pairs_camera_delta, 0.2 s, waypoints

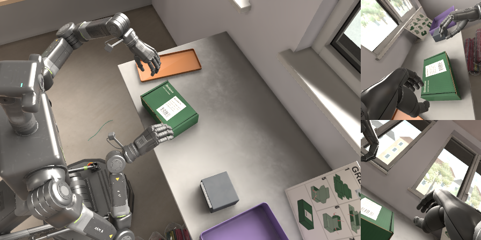R -57 45 1010, 72 -13 69, 45 -66 -60, 17, tips 15 30 125, 21 63 125, 4 63 125, -12 64 122, -27 66 109. L -143 -214 1123, 7 53 85, -87 -38 31, 37, tips 15 -21 124, 21 -73 125, 4 -73 125, -12 -73 121, -28 -75 109. Base. Camera 1817, 1 -50 -87

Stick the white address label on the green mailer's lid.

R: position x=+15 y=+4 z=-18 rotation rx=+0.8 ry=+0.8 rz=-0.4 grip=+1 thumb thumb_x=+0 thumb_y=+0 thumb_z=+0 index index_x=+0 index_y=+0 index_z=+0 middle middle_x=+0 middle_y=+0 middle_z=+0 little little_x=+0 little_y=+0 little_z=-1 | L: position x=+0 y=-2 z=+1 rotation rx=+0.0 ry=-0.2 rz=-0.3 grip=+1 thumb thumb_x=+1 thumb_y=+0 thumb_z=+0 index index_x=+0 index_y=+0 index_z=+0 middle middle_x=+0 middle_y=+0 middle_z=+0 little little_x=+0 little_y=+0 little_z=+0 | base forward=+0 left=+0 turn_left=+0.0
